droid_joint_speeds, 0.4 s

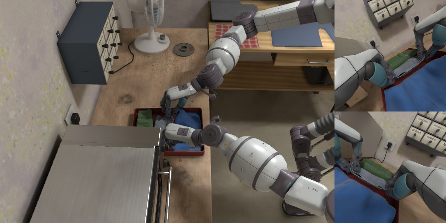R joints 86 27 -78 101 7 -59 77, 815 91 858, 37 21 -90, 90 15 41, 0, tips 22 46 154, 33 62 155, 7 60 154. L joints 78 61 -68 108 21 -35 64, 802 255 861, 38 -18 -91, -90 14 -40, 0, tips 22 -48 154, 33 -63 155, 6 -61 154. Torso joints 435. Base. Camera 700 985 1855, 9 -67 -74, -100 -9 -4

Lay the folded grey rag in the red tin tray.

[0.00, 0.00, 0.00, 0.00, 0.00, 0.00, 0.00, 0.86, -0.005, -0.093, 0.019, 0.004, 0.083, 0.017, -0.003, 0.068, 0.009, 0.00, 0.00, 0.00, -0.01, 0.02, 0.02, 0.00, 0.86, -0.007, 0.097, 0.021, 0.006, -0.089, 0.019, -0.003, -0.068, 0.009, 0.000, 0.000, 0.000, 0.000]
